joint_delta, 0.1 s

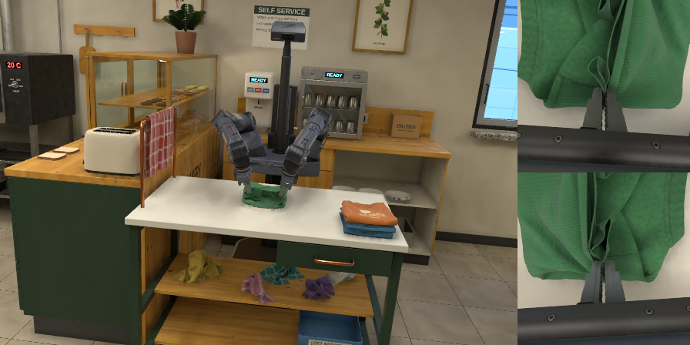R joints 4 78 35 38 -37 96 -68, 584 -85 833, -40 19 -89, 91 4 -40, 4. L joints -6 74 4 42 -6 88 -72, 577 61 832, -39 -23 -89, -91 -3 41, 3. Torso joints 493. Base. Camera 2509 166 1452, -96 -11 -27, -13 99 6

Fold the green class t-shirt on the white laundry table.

R497503499491498499496499 L499504499492498501500497 B500500500
